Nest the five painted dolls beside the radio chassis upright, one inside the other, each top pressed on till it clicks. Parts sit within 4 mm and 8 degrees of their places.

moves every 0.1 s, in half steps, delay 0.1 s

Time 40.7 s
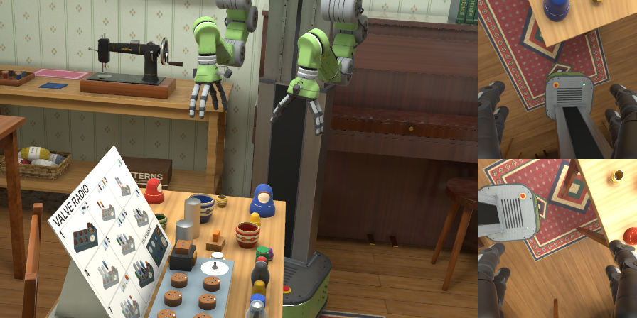C520 R484633723509599491451496413126t518426647i518574647m482574647r482426647e499599797 L553633696489599496411492546126t518574647i518426647m482426647r482574647e592602761

hold
B502498502
B509491507
B518483515
R492502499 L492500499 B527474522
B535467529
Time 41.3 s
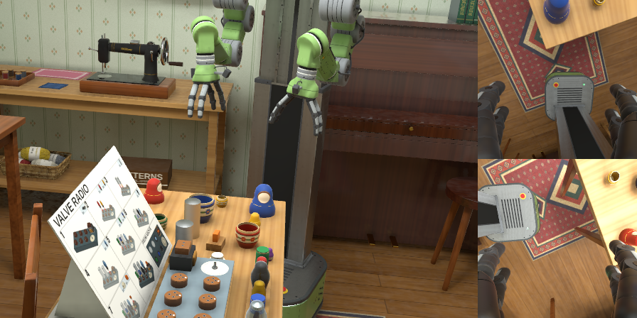C520 R481632719508599490453495412126t518426647i518574647m482574647r482426647e494599795 L551633695489599496410492543126t518574647i518426647m482426647r482574647e588602760

B542461534
B546458537
B549456539
B549455540
B548456539
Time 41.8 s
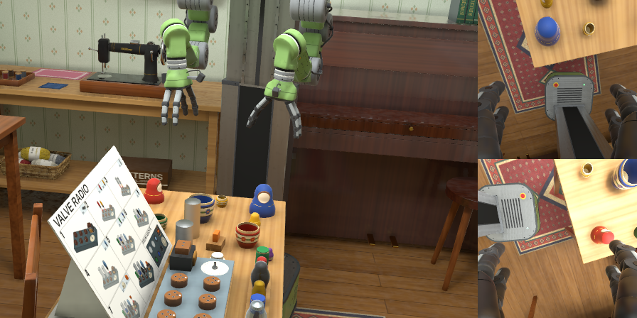C520 R460633698510599492465496406126t518426647i518574647m482574647r482426647e467599776 L533633682490599495405492531126t518574647i518426647m482426647r482574647e564602753

B545459536
B540464532
B532470527
B524477521
B516485513
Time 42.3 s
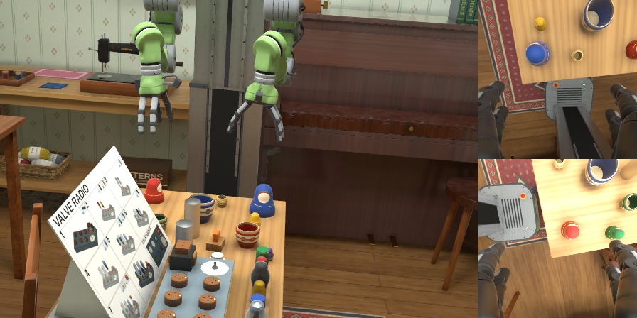C520 R445634676512599494476497403126t518426647i518574647m482574647r482426647e442599754 L520633669491599494402493520126t518574647i518426647m482426647r482574647e541602744

B507493506
hold
hold
hold
hold
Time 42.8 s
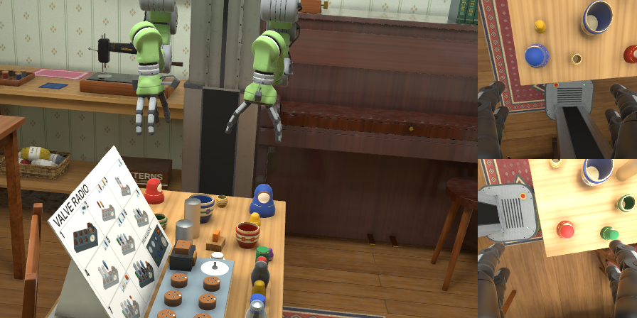C520 R445633674511599493478496403126t518426647i518574647m482574647r482426647e438599750 L519633669491599493402492518126t518574647i518426647m482426647r482574647e537602742

hold
hold
hold
hold
hold
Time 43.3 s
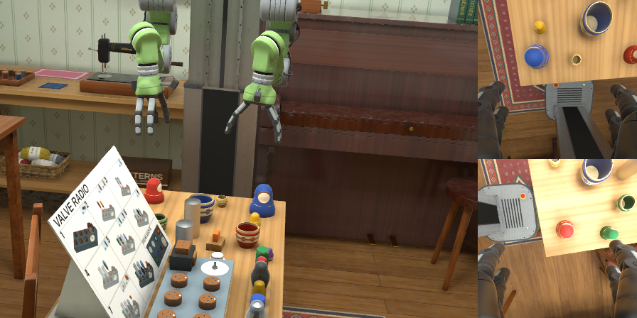C520 R444633674511599494478496403126t518426647i518574647m482574647r482426647e438599750 L519633668491599494402492518126t518574647i518426647m482426647r482574647e537602742

R488498486500504500500 L503506480498498500500t500494500i500506500m500506500r500494500
R474500465500508500500e499506459 L506516456496494499500t500489500i500511500m500511500r500489500e493508468
R456500439502514500500e495504436 L509528428494490497500t500489500i500512500m500512500r500488500e492510454
R442500425502518500500e496498457 L512536411492488497500t500491500i500511500m500511500r500489500e490518441
R428498422502520500500 L514538399490488498500t500493500i500511500m500511500r500489500
